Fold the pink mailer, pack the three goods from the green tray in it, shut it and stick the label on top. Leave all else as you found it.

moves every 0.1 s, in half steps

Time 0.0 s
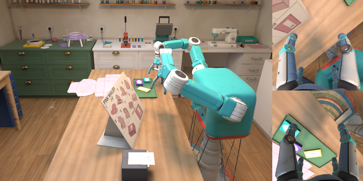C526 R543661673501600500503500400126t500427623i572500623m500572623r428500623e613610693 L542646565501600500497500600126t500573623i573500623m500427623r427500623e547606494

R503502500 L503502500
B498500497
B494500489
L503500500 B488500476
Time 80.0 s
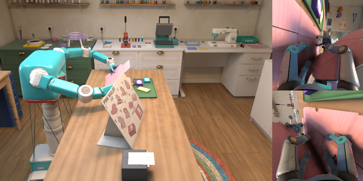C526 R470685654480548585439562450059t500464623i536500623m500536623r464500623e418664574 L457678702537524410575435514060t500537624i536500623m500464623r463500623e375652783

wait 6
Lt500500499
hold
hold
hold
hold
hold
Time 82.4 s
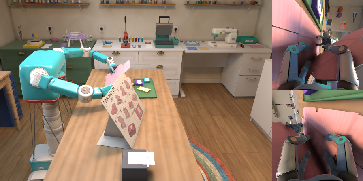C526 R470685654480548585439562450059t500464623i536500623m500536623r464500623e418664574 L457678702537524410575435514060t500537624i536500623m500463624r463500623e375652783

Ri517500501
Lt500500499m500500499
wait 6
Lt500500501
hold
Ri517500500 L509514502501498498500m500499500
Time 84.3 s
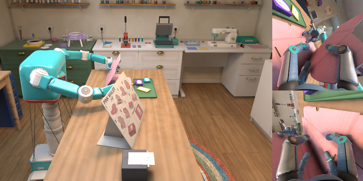C526 R470685654480548585440562450059t500464623i537500623m500536623r461500623e418664573 L448666701527503404535406507060t500536623i536500623m500463623r478500619e370662784

L471474495502516458500r495500502
Ri516500501 L468476498503516461500r493500502
Rr501500500 L464480500504514462500r492500502
Ri515500501 L464484507504514462500r492500501
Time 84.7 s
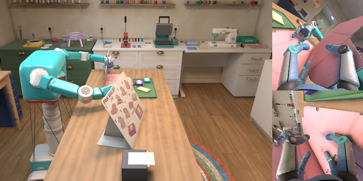C526 R470685654480548585440562450059t500464623i537500623m500536623r463500623e418664573 L440660700516499401506400502060t500536623i536500623m500463623r471500622e368664785

Rm500520500 L463488524504514465500r493500501
L463494547505512471500r495500501
L472498565505508481500
L483502573502504491500e467480522
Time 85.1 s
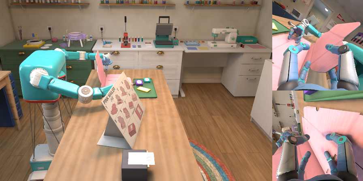C526 R470685654480548585440563450059t500464623i537500623m500536623r463500623e418664573 L431658710507500400484401499060t500536623i536500623m500463623r465500623e361663789

L493504576
Rm500520499 L499504573
L502504545
L503504515
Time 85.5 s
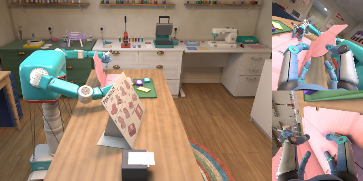C526 R470685654480548585440562450059t500464623i537500623m500536623r463500623e418664573 L429657723507500400482402499060t500536623i536500623m500463623r464500623e356660792

Ri514500501
Rm500520500
hold
R501522496e497500500 L507498498e502502497
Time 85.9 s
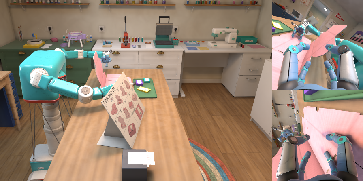C526 R470685654480548585440562450059t500464623i537500623m500536623r463500623e418664573 L429657724507499400483402499060t500536623i536500623m500463623r464500623e356660792

R500510497e496486502 L507486498e501500493
R502494497e495472503 L504472498e500492490
R501476496500500500500i511500500e496460502 L501460498e500484490
R498458499i501500500m500509500e497450500 L501452498500500500500e502476491
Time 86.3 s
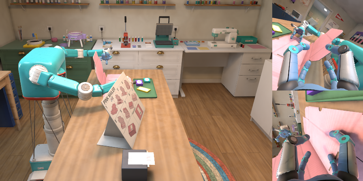C526 R470682653479549585439562450075t500464623i549500624m500552624r463500623e417658573 L430651724507500400483402499060t500536623i536500623m500463623r464500623e356659790

R500452500i491500499m500491500e498448503 L500454497e502472491
R503456500i488500499m500484500e498450506 L501458498e502470491
R503462500i490500499m500484500e498454506 L503462500e501470493
R501462498m500490499e498454503 L503462500e502470494
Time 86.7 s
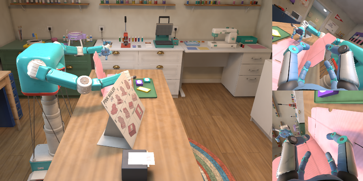C526 R470670653480549585439562450063t500464623i539500623m500540624r463500623e417647574 L430639724507499400482402499060t500536623i536500623m500463623r464500623e356653789

R500466500i497500500m500495500e498456503 L501466498e501470493
R500466500m500497500e498456503 L501464498e501468493
R501462498e499454504 L501460498e502468494
R502462497e499454504 L501462498e502468494
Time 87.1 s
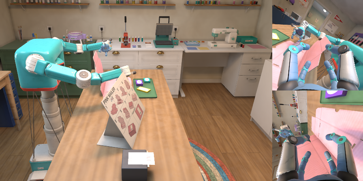C526 R470661653480549585440562450059t500464623i537500623m500537623r463500623e416638575 L429630724507500400482402499060t500536623i536500623m500463623r464500623e356646787

R501464498e499454504 L501464498e502468494
R500464500e499456504 L501464498e502468494
R503464500e499456504 L501464498e503468492
R501466498e499456504 L501464498e503470492
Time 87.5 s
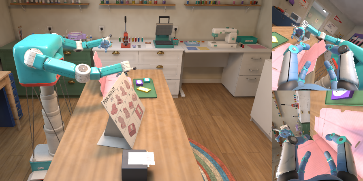C526 R470652653480549585439562450059t500464623i536500623m500536623r463500623e416628576 L429622724507500400482402499060t500536623i536500623m500463623r464500623e357639786

R501470498e499456504 L503470500e502472491
R501480498e499466504 L503480500e502480491
Re500482503 L501492498e502496491
hold
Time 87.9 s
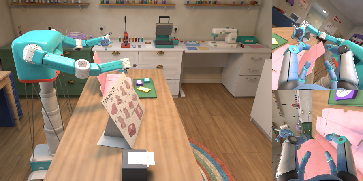C526 R469649653479549585440562450059t500464623i536500623m500536623r463500623e415621577 L429618724507500400482402499060t500536623i536500623m500463623r464500623e357636783

hold
hold
hold
hold
B494500500
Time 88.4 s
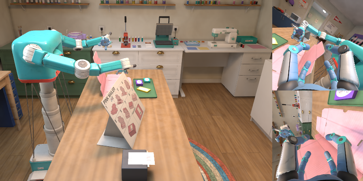C526 R469649653479549585439562450059t500464623i536500623m500536623r463500623e415621577 L429618724507500400482402499060t500536623i536500623m500463623r464500623e357636783

B482500500
B475500500
B480500500
hold
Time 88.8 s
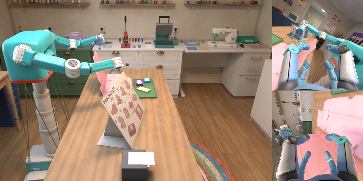C526 R453645651481549585441564450059t500464623i536500623m500536623r464500623e407621577 L413615722506500400480402499060t500536623i536500623m500463623r464500623e349636782

R542520508
hold
R557526492498508506500
R545516472 Lm500501500
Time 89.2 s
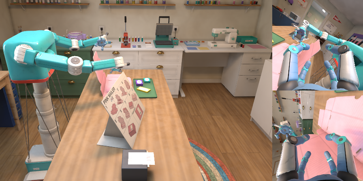C526 R456646655476548585443564448059t500464623i536500623m500536623r464500623e408619584 L420617722506500400482402499060t500536623i536500623m500463623r464500623e353635780

R548520472496514505500 L495498503
R584542462494522511500
R604560442492530514500 L527512508
R595554432493532512500
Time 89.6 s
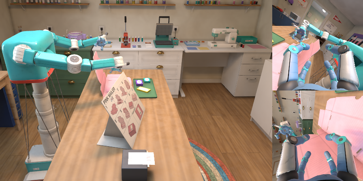C526 R457646655477548585443564449059t500464623i536500623m500536623r464500623e408618587 L421618722506500400483402499059t500536623i536500623m500464623r464500623e354635779

R587550431493532512500 L502500504
R552530470493518509500 L510504497502494507500t500506500i507500500m500493500r493500500
R526522464484524513500 L505500478506478525500
R512524433475540519500 L488488460512464540500
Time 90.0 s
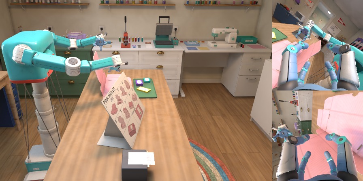C526 R454646654482553583438559449059t500464623i536500623m500536623r464500623e407620580 L420617719517505402495400494069t500541623i541500623m500459623r459500623e351634782

R503524416471548523500 L484482449514456547500
R498522422471548523500 L491482447514452550500
R498520435474542520500 L495486458512456543500
R495514448479534517500 L496486463510464536500
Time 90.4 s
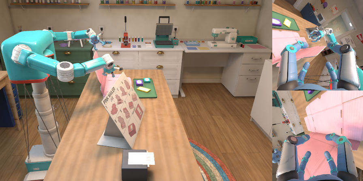C526 R451650640497566575418541460059t500464623i536500623m500536623r464500623e403619555 L417614709540524412528405487072t500542623i543500623m500457623r457500623e342616792

R496510456480530515500 L498488468508468532500
R496508463482526514500 L501488473508468529500
R494506469484522510500 L503488477506470525500
R492508471484520510500 L503488480504472524500
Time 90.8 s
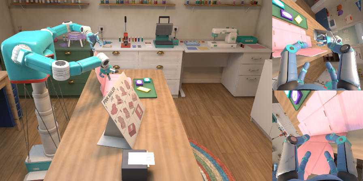C526 R447652630505577564407527475059t500464623i536500623m500536623r464500623e400613547 L416612701553541426553415491072t500542623i543500623m500457623r457500623e344595793

R492508471484522510500 L502490478506472525500
R489510469481526511500 L502490471508468529500e506458492
R483514464479532514500 L501490460507460536500e537476479
R475516460475538516500 L504488452507452539500e562466460
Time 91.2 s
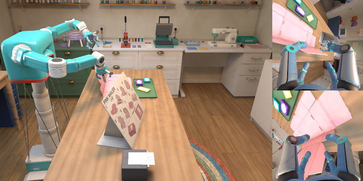C526 R442654622510586550401516494059t500464623i536500623m500536623r464500623e398607541 L414611693559558444572431503072t500542623i543500623m500457623r457500623e354589788

R469520458474542517500 L503490444508446542500
R464520459472546519500 L502494436508442545500
R460522463471548520500 L503500431508442547500
R460522466471548520500 L506506428508440547500
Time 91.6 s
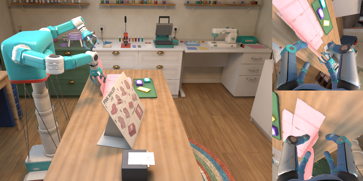C526 R432658613512596527403505526059t500464623i536500623m500536623r464500623e397601538 L414611681553580473583456533072t500542623i543500623m500457623r457500623e375582768

R459520468471548520500 L505514425508440545500
R458520469473550522500 L508518422507440543500e549438368
R458520472473550522500 L511524422505438542500e533444371
R463516476475544519500 L513526429504442537500
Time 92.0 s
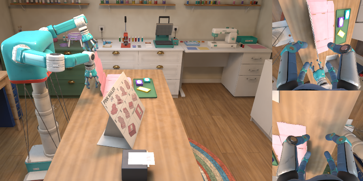C526 R422662605503600504419500559059t500464623i536500623m500536623r464500623e398599539 L415616665532595498570478568072t500542623i543500623m500457623r457500623e388574740

R481510485486526512500 L509516456504466521500
L507506485
L505500497499500502500
hold
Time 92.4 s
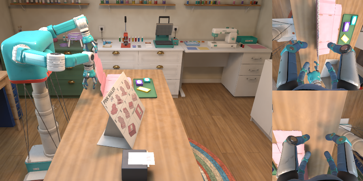C526 R419662604500600500424500565059t500464623i536500623m500536623r464500623e398599540 L415617663526597502564481574072t500542623i543500623m500457623r457500623e390574731

hold
R506502502 L511522496t500495500i495500500m500505500r505500500
L518544496
L521552496r505500500
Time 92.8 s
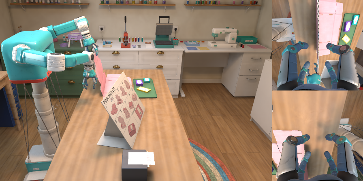C526 R420662604500600500424500564059t500464623i536500623m500536623r464500623e398599540 L417623662526597502565481574064t500538623i540500623m500461623r461500623e391576731

L519546495t500496500i495500500m500505500r505500500
L512528494t500496500i495500500m500505500r505500500
L507512495t500496500m500505500
Li495500500m500505499r505500499
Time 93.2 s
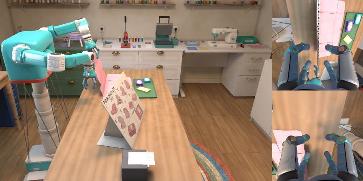C526 R420662604500600500424500564059t500464623i536500623m500536623r464500623e398599540 L418628662526597502565482574055t500534623i535500623m500465623r465500623e392580731

Lt500488497i482500495m500518495r519500495
L505500497t500496500i494500499m500506499r506500499
Lt500499501i499500501m500500501r500500501
Lt500499502i500500503m500500503r500500503
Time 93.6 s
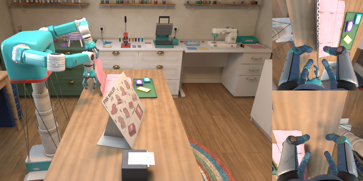C526 R420662604500600500424500564059t500464623i536500623m500536623r464500623e398599540 L418628662526597501565482574041t500529622i526500621m500474621r474500621e392580731

Lt500497501i499500502
Lt500495500i496500500
Lt500495500i495500500m500505500r506500500
Lt500495500i495500500m500506500r506500500
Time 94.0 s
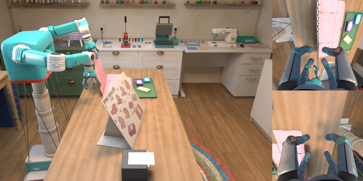C526 R420662604500600500424500564059t500464623i536500623m500536623r464500623e398599540 L418628662526597501565482574036t500525623i525500623m500475624r476500624e392580731

Lt500495500i495500500m500506500r506500500
Lt500495500i495500500m500506500r506500500
Lt500495500i495500500m500506500r506500500
Lt500495500i495500500m500506500r506500500
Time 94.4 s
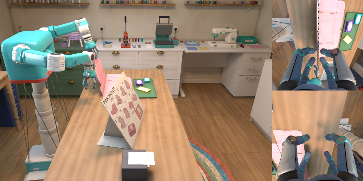C526 R420662604500600500424500564059t500464623i536500623m500536623r464500623e398599540 L418628662526597501565482574022t500518623i519500623m500483624r483500624e392580731

Lt500495500i495500500m500506499r507500499
Lt500495500i494500500m500506499r507500499
Lt500495500i494500500m500506500r506500500
Lt500495500i494500500m500505500r505500500
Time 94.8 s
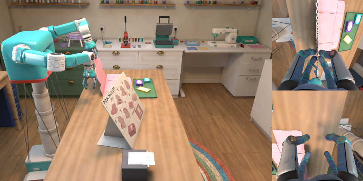C526 R420662604500600500424500564059t500464623i536500623m500536623r464500623e398599540 L418628662526597501565482574010t500512623i513500624m500489624r490500624e392580731

Lt500495500i494500500m500505500r506500500
Lt500495500i494500499m500500499r501500499
Lt500497499i496500498m500504498r504500498
Lt500485490i477500484m500524484r524500483
Lt500474478i463500465m500538465r538500464
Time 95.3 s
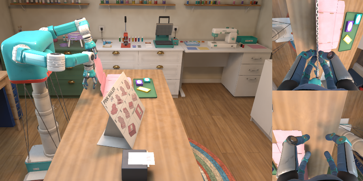C526 R420662604500600500424500564059t500464623i536500623m500536623r464500623e398599540 L418628662526597502565482574004t500508623i509500623m500491623r492500624e392580731

Lt500469470i459500452m500542452r543500450
Lt500470472i460500454m500541454r541500452
Lt500471473
hold
hold
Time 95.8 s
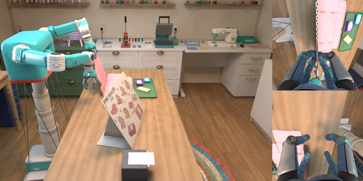C526 R420662604500600500424500564059t500464623i536500623m500536623r464500623e398599540 L418628662526597501565482574000t500506622i508500622m500492622r493500623e392580731

hold
hold
L505498497
hold
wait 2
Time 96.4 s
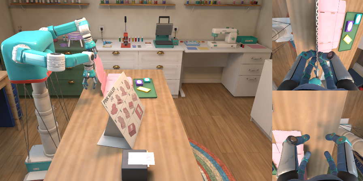C526 R420662604500600500424500564059t500464623i536500623m500536623r464500623e398599540 L418627662526597501565482574000t500506622i508500622m500492622r493500623e392580731

L499496507501520521500
L489492517503542541500
L469494524506554538500
L447496525504558524500
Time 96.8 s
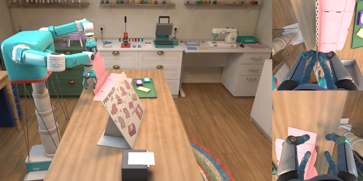C526 R420663604500600500424500564059t500464623i536500623m500536623r464500623e398599540 L414626666505600499584496554000t500506621i508500622m500492622r493500623e392582733

L427498524503560512500
L421500526502564504500
L440502531502568501500
L469502539500572503500
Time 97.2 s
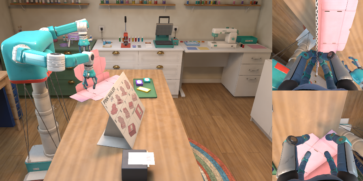C526 R419662604500600500423500564059t500464623i536500623m500536623r464500623e398599540 L398626673501600500600499509000t500506621i508500622m500492622r493500623e390583743

L505500542500572503500t500472474i460499455r541499452
L532500543502572501500
L549500538500572500500
L557500535500574500500
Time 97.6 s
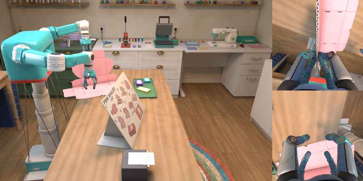C526 R420662604500600500424500564059t500464623i536500623m500536623r464500623e398599540 L401626683500600500590500456000t500506621i508500622m500492622r493500623e387586751

L562500528500574500500
L564500520503572500500
L568500511501572498500
L570500502500574500500e499480494
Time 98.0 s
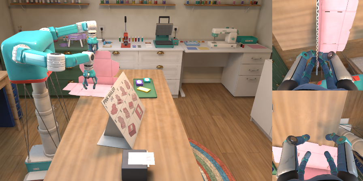C526 R420662604500600500424500564059t500464623i536500623m500536623r464500623e398599540 L414626688500600500554500416000t500506621i507500622m500492622r493500623e388589750

L571500495500574500500e499472492
L570500486501574498500e502478484
L569500478500572497500e506486477
L568500469500572500500e506488469
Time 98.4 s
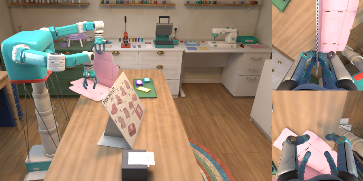C526 R420662604500600500424500564059t500464623i536500623m500536623r464500623e398599540 L426626686499600500509500400000t500506621i507500622m500492622r493500623e391588741

L564500461501574498500e507482462
L563500456500574497500e507484459
L563500456498568499500
L562498460498560499500
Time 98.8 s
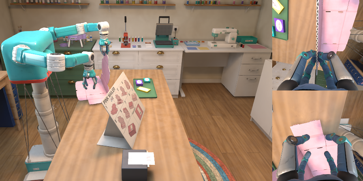C526 R420662604500600500424500564059t500464623i536500623m500536623r464500623e398599540 L438626676500600500449500414000t500506621i507500622m500492622r493500623e394587725

L549500477498534499500t499473475i460499455m499540454r541499452
L534500499497506500500t499473475i460499455m499540454r541499452
L529498512497494500500t499473475i460499455m499540454r541499452
L530498514t499473475i460499455m499540454r541499452
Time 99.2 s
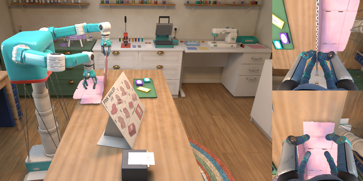C526 R420662604500600500424500564059t500464623i536500623m500536623r464500623e398599540 L440626672500600500434500425000t500506621i507500622m500492622r493500623e394587719

L530498511497490500500t499473475i460499455m499540454r541499452
Lt499473475i460499455m499541454r541499452
L525500510t499473475i461499455m499541453r541499451
Lt499473475i461499455m499541453r541499451
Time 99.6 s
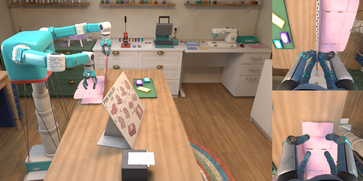C526 R420662604500600500424500564059t500464623i536500623m500536623r464500623e398599540 L441626673500600500435500424000t500506621i507500622m500492622r493500623e394587719

Lt499473475i461498455m499541453r541499451
Lt499478482i466498468m499535467r536498466
L525498507t500492495i486499492m499514492r515499491
Lt500501500i501500500m500499500r499500500
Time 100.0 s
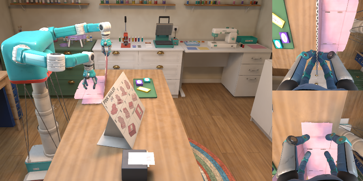C526 R420662604500600500424500564059t500464623i536500623m500536623r464500623e398599540 L441626673500600500435500424002t500507622i508500623m500492623r493500623e394587719

L527498508t500502500i502500500m500498500r498500500
L527498511t500502500i503500500m500497500r497500500
Lt500503499i503500499m500496499r496500499
L527494511t500514500i513500499m500487499r485500499
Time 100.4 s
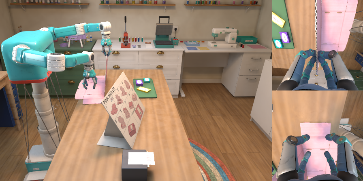C526 R420662604500600500424500564059t500464623i536500623m500536623r464500623e398599540 L441626674500600500435500424009t500511622i512500623m500488623r489500623e394587719

L529480521t500525500i524500499m500476499r474500499
L532466533t500529501i528500500m500472500r472500500
L536462541t500526501i527500501m500473501r473500501
R503504505 L530466539496488502500t500515501
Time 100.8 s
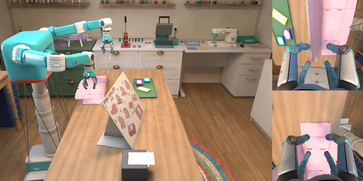C526 R420662604500600500424500564059t500464623i536500623m500536623r464500623e398599540 L443619679501600500435500424069t500542623i540500623m500460623r460500623e394584721

R484518520499498494500 L499494517496464499500
R465532538501496488500 L470524496497438495500i504500500m500496500r496500500
R454536548503496487500 L461542495495426493500
R453536547504496485500 L465544493492426494500
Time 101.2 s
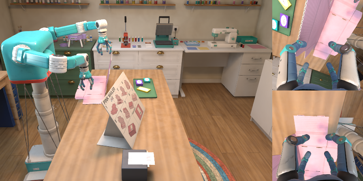C526 R411669612509600501422506562059t500464623i536500623m500536623r464500623e400602542 L434624680506600498473500404079t500546624i546500623m500454623r454500623e393586732

R454538545502496484500 L470548489492426494500
R454538545502496484500 L476550489494426495500
R453538547504496485500 L482550491492426497500
R454538548503496487500 L486550492491424495500
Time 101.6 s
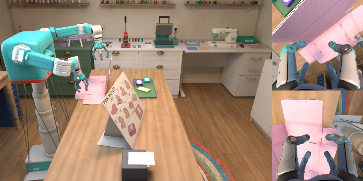C526 R402675621519598504422513560059t500464623i536500623m500536623r464500623e402609549 L429633678511599498521496402079t500546624i546500623m500454623r454500623e392590740

R456538547501496486500 L489554491491424495500
R454538545501496486500 L489554491492426497500
R457536542501496488500e509546569 L489554491491426498500
R461532536500496490500e507542569 L489554491491424498500
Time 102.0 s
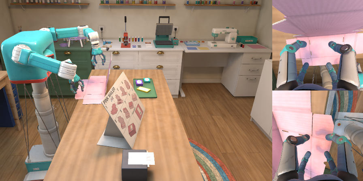C526 R391683631531595506422522558059t500464623i536500623m500536623r464500623e405619561 L424646677515599500575489435079t500546624i546500623m500454623r454500623e392596742

R468528531500496490500 L489556491491424498500
R475524526499498492500 L489558491493426499500
R480522522501498493500 L491556493492426501500
R481520521499498494500 L491558493490424503500
